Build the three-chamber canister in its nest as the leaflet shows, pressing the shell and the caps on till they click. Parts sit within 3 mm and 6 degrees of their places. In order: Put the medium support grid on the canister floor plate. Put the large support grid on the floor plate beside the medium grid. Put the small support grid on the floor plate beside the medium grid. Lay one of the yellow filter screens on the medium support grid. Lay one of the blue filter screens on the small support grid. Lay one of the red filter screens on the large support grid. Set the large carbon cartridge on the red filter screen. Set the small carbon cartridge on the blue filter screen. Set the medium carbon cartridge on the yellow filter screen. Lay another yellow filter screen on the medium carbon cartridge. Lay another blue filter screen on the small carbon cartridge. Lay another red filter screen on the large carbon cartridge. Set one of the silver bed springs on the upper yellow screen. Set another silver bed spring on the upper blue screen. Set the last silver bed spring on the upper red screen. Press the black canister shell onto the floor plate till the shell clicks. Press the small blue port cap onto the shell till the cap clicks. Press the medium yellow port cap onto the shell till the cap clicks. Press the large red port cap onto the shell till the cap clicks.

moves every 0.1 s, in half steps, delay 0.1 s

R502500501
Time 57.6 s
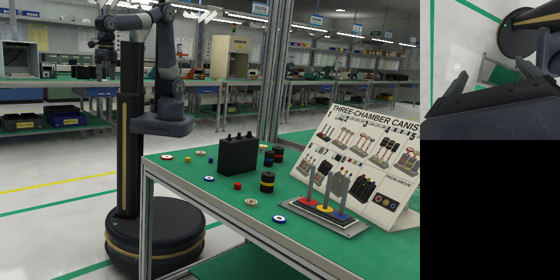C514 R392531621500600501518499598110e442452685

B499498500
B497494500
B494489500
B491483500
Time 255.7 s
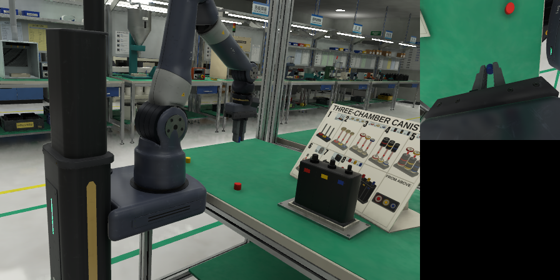C514 R531564527499600500423500436016e484452484

R563458418
R563464418
R565466418
R565468418
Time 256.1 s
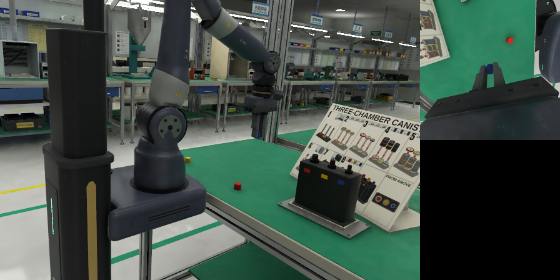C514 R544556509499600500423500436016e482451477

R566470415
R568474413
R566478415
R566482415
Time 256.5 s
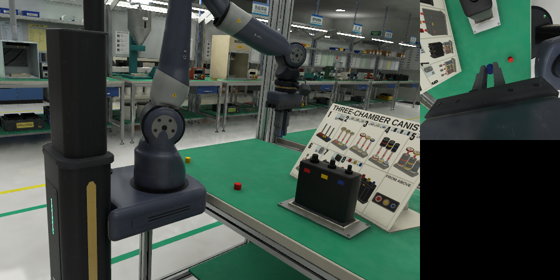C514 R558549491499600500423500436016e485451475

R568486413
R568492413
R566498413
R566504413
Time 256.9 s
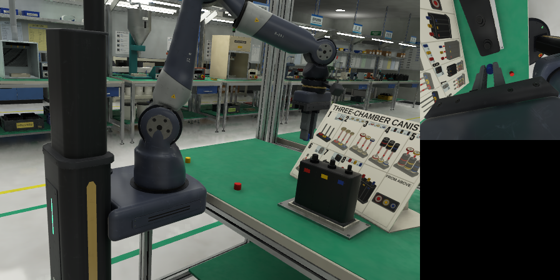C514 R572546473499600500423499436016e495453472

R566508413
R563512418
R555514427
R541514444
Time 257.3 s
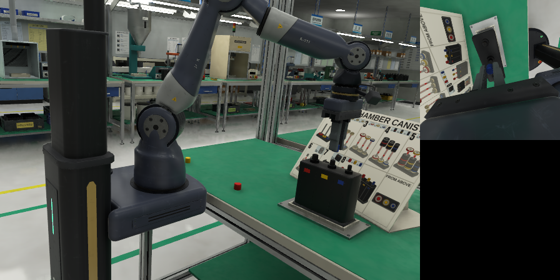C514 R586548455499600500423499436016e508458466

R528510462
R516506478
hold
hold
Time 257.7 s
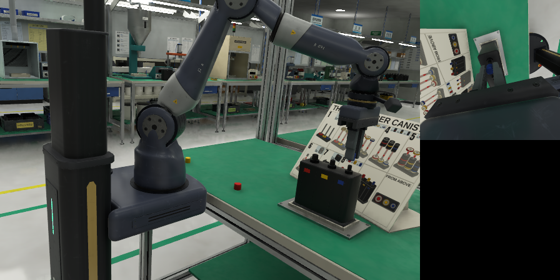C514 R592551448499600500423499436016e515462462

hold
R500498500
R500500500
R498506501
R498512501
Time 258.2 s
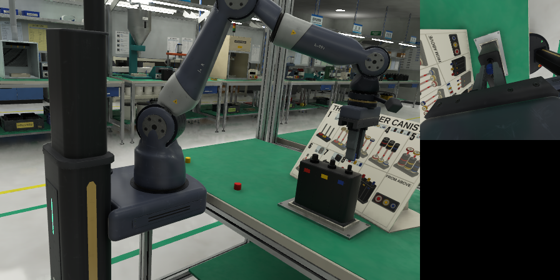C514 R592550448499600500423499436016e515462462

R498518501
R498520501
R498518501
R500516500
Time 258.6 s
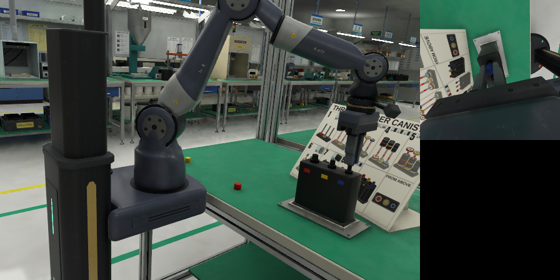C514 R592554448499600500423499436016e516462462

R500516500
R498516501
R498514501
R498520501
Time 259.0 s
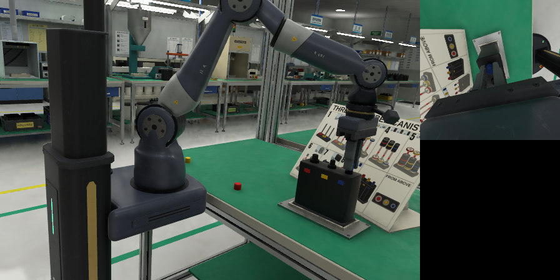C514 R592557448500600500423500436016e518463462

R498526501
R498530501
hold
hold
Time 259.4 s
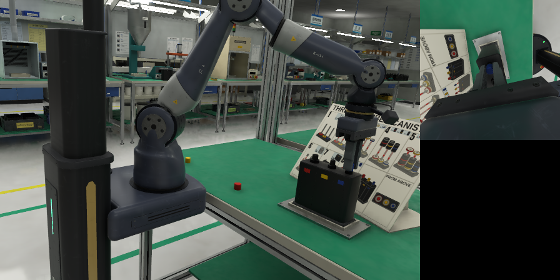C514 R592557448500600500423500436016e518463462

hold
R498514499
R498502499501500502513
R498500501
hold
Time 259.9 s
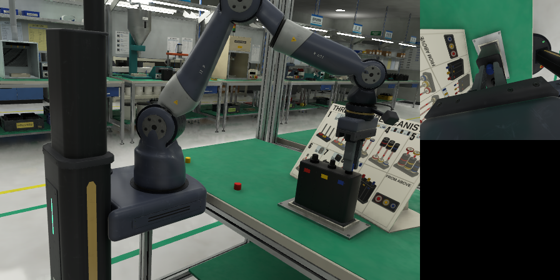C514 R592558448500600500423500436027e518463462

hold
R499494498
R499484498
R498470501
